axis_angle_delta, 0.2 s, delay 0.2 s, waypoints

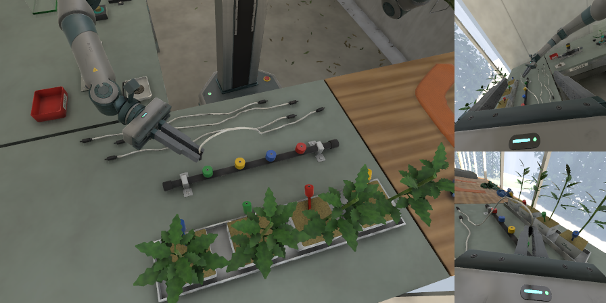R 732 -452 126, 72 65 -24, 68 -73 10, 10. L 563 40 355, 6 -98 -19, -95 0 -31, 128. Camera 1051 -489 676, -47 17 -87, 33 94 1

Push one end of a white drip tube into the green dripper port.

right position: 1.0 1.3 -3.1; rotation: 0.82 0.25 -0.51 6.9; gripper: 0.0
left position: 0.0 0.0 0.0; rotation: -0.74 -0.67 0.10 0.1
